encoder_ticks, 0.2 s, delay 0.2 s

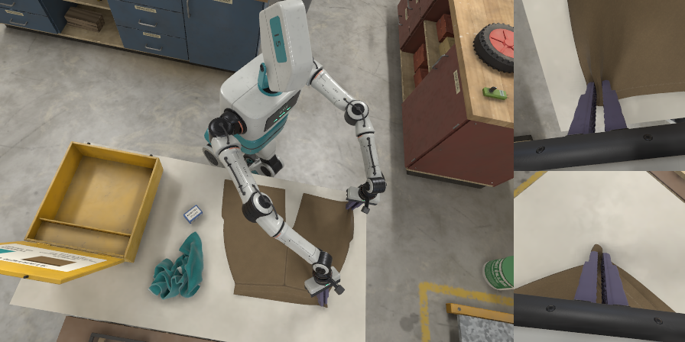R joints 91 25 -120 40 -87 47 -136, 745 -369 19, 47 -18 -86, -37 -93 -1, 7. L joints 91 -1 -110 40 106 -78 -17, 600 41 15, 1 0 -100, -83 -55 0, 11. Torso joints 308. Base. Camera 471 -674 1330, -20 37 -90, 74 67 11
3083,2336,678,2506,1059,2587,495,7,3081,2033,799,2505,3253,1165,1856,11,308,0,0,2048

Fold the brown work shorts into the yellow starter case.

3111,2351,667,2544,1041,2601,557,8,3115,2045,817,2536,3254,1130,1879,5,308,0,0,2048
